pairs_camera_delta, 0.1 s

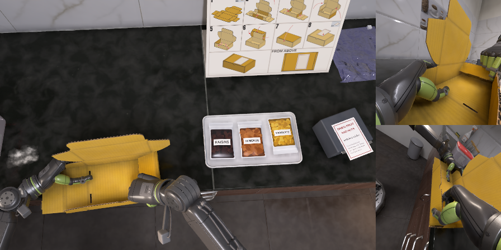R -121 212 932, -2 33 94, -97 -22 6, 0, tips 21 38 121, 16 61 124, 6 45 63, -10 43 56, -22 42 51. L -300 133 985, 87 8 49, -21 95 22, 38, tips 27 -25 123, 20 -79 125, 4 -76 125, -13 -72 122, -27 -74 109. Base. Camera 1842, 1 -33 -94

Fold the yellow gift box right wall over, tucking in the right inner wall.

R: position x=-9 y=+16 z=-5 rotation rx=-0.1 ry=+1.6 rz=+4.7 grip=-1 thumb thumb_x=-4 thumb_y=+3 thumb_z=-1 index index_x=+2 index_y=-8 index_z=-3 middle middle_x=+0 middle_y=+0 middle_z=+1 ring ring_x=+0 ring_y=+0 ring_z=+0 little little_x=+1 little_y=+0 little_z=+1 | L: position x=+0 y=+4 z=+9 rotation rx=+1.0 ry=-1.0 rz=+0.3 grip=+9 thumb thumb_x=-13 thumb_y=+9 thumb_z=+1 index index_x=+0 index_y=+2 index_z=+0 middle middle_x=+0 middle_y=+1 middle_z=+0 ring ring_x=+0 ring_y=-1 ring_z=+0 little little_x=+0 little_y=+0 little_z=+0 | base forward=+0 left=+0 turn_left=+0.0
